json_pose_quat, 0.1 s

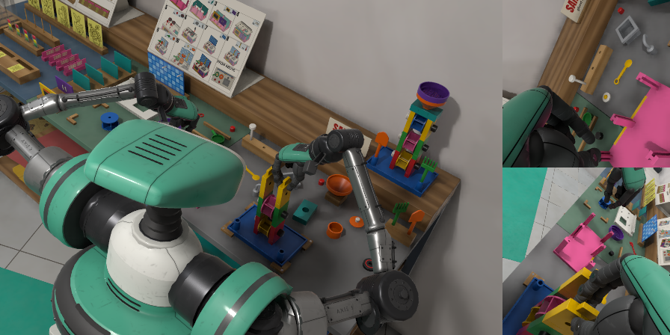R 470 -20 225, -1 3 -100, -2 100 3, 9, tips 15 34 124, 24 58 125, 7 58 125, -10 43 55, -22 42 51. L 452 315 198, 12 25 -96, -91 42 0, 0, tips 15 -37 125, 16 -57 126, 6 -43 74, -10 -40 66, -22 -39 60. Base. Camera -326 -439 1079, 62 41 -67, 62 -78 10
{"right": {"position": [0.470, -0.020, 0.225], "rotation": [0.004, 0.008, -1.000, -0.014], "gripper": 0.009, "thumb": [0.015, 0.034, 0.124], "index": [0.024, 0.058, 0.125], "middle": [0.007, 0.058, 0.125], "ring": [-0.010, 0.043, 0.055], "little": [-0.022, 0.042, 0.051]}, "left": {"position": [0.452, 0.315, 0.198], "rotation": [0.120, -0.532, 0.835, 0.074], "gripper": 0.000, "thumb": [0.015, -0.037, 0.125], "index": [0.016, -0.057, 0.126], "middle": [0.006, -0.043, 0.074], "ring": [-0.010, -0.040, 0.066], "little": [-0.022, -0.039, 0.060]}, "base": [0.000, 0.000, 0.000]}

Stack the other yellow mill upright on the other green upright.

{"right": {"position": [0.471, -0.020, 0.224], "rotation": [0.005, 0.008, -1.000, -0.014], "gripper": 0.008, "thumb": [0.015, 0.033, 0.124], "index": [0.024, 0.059, 0.125], "middle": [0.007, 0.059, 0.125], "ring": [-0.010, 0.042, 0.056], "little": [-0.021, 0.041, 0.052]}, "left": {"position": [0.498, 0.309, 0.193], "rotation": [0.154, -0.525, 0.832, 0.096], "gripper": 0.017, "thumb": [0.015, -0.023, 0.125], "index": [0.015, -0.070, 0.126], "middle": [0.006, -0.043, 0.075], "little": [-0.021, -0.039, 0.060]}}
